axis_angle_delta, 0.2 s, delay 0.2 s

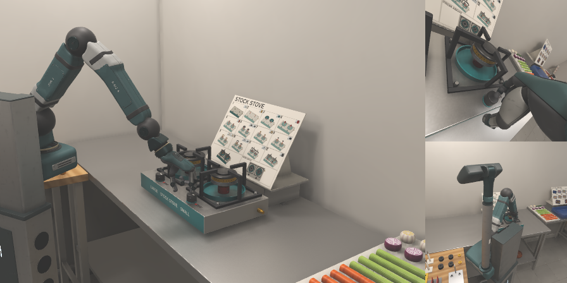R 164 -534 117, 0 -1 -100, 16 -99 2, 28, tips 15 17 124, 15 76 125, 6 43 74. Base. Camera -1014 -1210 695, 86 42 -29, 44 -90 1

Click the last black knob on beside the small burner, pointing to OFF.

position: 0.0 0.2 -1.2; rotation: 1.00 0.09 -0.01 0.8; gripper: 2.8; thumb: 0.0 0.0 0.0; index: 0.0 0.0 0.0; middle: 0.0 0.0 0.0
base: 0.0 0.0 0.0
